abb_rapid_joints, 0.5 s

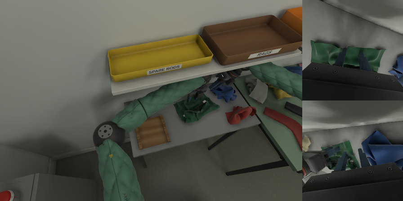R joints 84 52 -79 96 103 -77 33, 840 -242 66, 5 44 -90, 17 -89 -42, 34. L joints 90 15 -90 85 89 -90 78, 820 -113 14, 0 1 -100, 14 -99 -1, 37. Torso joints 448. Base. Camera 417 211 748, 52 -9 -85, -21 -98 -3
T_ROB_R: MoveAbsJ [83.9,51.6,-78.8,95.5,103.3,-76.7,32.8], vmax, fine, tool0;
T_ROB_R: g_MoveTo 34.3;
T_ROB_L: MoveAbsJ [89.6,14.8,-90.2,84.6,89.1,-89.7,77.8], vmax, fine, tool0;
T_ROB_L: g_MoveTo 36.9;
Set_torso [448.5];
Set_base [0.0,0.0,0.0];

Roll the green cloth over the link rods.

T_ROB_R: MoveAbsJ [84.6,51.7,-80.0,95.5,103.7,-76.0,32.7], vmax, fine, tool0;
T_ROB_L: MoveAbsJ [89.8,15.6,-90.1,85.7,89.1,-88.7,78.5], vmax, fine, tool0;
T_ROB_L: g_MoveTo 39.9;
Set_torso [450.4];
Set_base [-0.1,0.0,0.0];
